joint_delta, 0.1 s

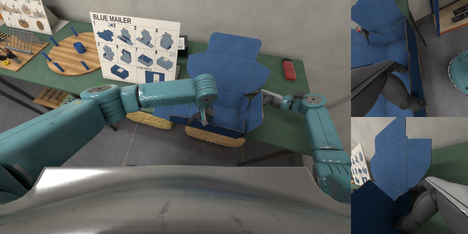R joints 14 37 5 71 94 -72 1, 461 -334 854, -13 88 -46, 97 2 -24, 71, tips 14 4 124, 21 90 125, 4 90 125. L joints 64 -4 -85 82 50 -83 11, 369 -91 847, -7 44 -89, -31 84 44, 96, tips 22 -7 124, 22 -116 120, 2 -125 122. Torso joints 332. Base. Head 0 63. Camera 122 0 1367, 45 0 -89, 0 -100 0

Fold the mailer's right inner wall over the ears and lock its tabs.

R446503514554518525497499t501500500i500500500m500500500 L498484491458515489482499t499498500i500498500m503502502 B500500500 E500500
